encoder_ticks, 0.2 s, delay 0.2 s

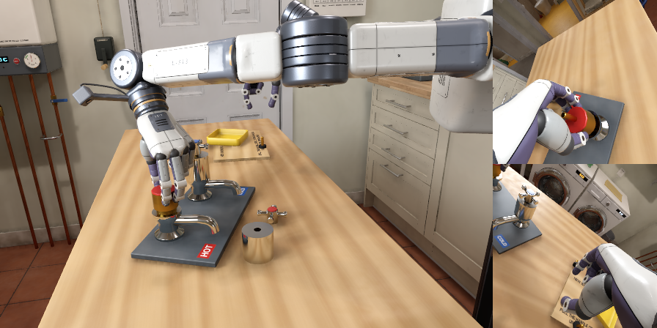R joints 81 24 -70 107 55 -87 56, 541 4 173, 0 0 -100, 93 36 0, 25, tips 15 19 124, 15 75 126, 7 44 74, -10 40 66, -21 40 59. L joints 92 27 -102 39 81 -116 147, 629 394 95, 0 0 -100, 75 -66 0, 33, tips 15 -21 124, 24 -70 125, 5 -69 125, -10 -43 56, -22 -41 51. Torso joints 694. Base. Camera 335 944 368, 24 -91 -35, -97 -24 -4
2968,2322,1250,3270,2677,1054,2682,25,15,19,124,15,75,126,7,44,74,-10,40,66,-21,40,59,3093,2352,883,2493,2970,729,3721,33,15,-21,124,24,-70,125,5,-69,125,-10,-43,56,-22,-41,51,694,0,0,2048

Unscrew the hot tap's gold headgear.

2969,2321,1250,3267,2677,1054,2681,25,15,19,124,15,75,126,7,44,74,-10,40,66,-22,40,59,3092,2348,882,2483,2969,731,3714,18,20,-56,112,21,-50,119,6,-51,117,-10,-43,56,-21,-41,51,693,0,0,2048
